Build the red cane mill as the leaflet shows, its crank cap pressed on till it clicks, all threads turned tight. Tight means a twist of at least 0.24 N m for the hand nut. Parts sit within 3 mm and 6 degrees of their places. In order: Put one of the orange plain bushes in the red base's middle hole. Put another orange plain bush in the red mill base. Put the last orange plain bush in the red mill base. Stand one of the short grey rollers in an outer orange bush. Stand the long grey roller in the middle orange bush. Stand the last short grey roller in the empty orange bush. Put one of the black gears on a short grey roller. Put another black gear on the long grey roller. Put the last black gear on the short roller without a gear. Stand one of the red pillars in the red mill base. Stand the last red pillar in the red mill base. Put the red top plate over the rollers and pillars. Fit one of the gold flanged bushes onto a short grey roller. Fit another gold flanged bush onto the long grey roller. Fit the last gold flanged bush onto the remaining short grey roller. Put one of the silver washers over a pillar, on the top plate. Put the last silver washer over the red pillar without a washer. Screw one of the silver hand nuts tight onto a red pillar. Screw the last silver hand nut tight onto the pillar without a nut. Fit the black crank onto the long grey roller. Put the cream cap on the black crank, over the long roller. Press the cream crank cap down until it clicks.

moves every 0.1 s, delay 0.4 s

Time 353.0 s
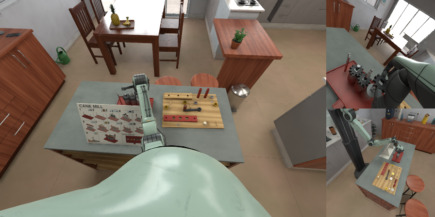C556 R456683409494600498479500598027t522525632i522588632m508553576r486551568e492645300 E511556

hold
R501501498500499501500
R501502497499498502500
R501504498
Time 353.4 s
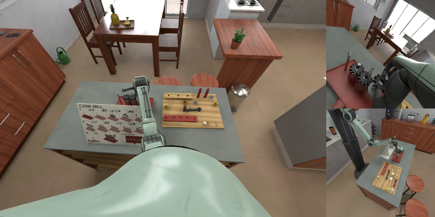C556 R456685409494600499479500598027t522525632i522588632m508553576r486551568e492645300 E511556

R501507499
R500514500
R500518500
R500514499
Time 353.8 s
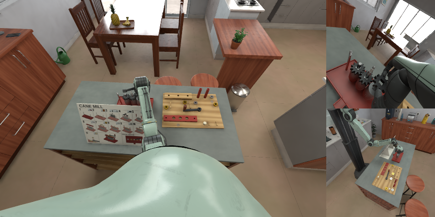C556 R456685408492600498477500597027t522525632i522588632m508553576r486551568e493646299 E511556

R500507500
R500503500
R500502500
R500501500500499500500
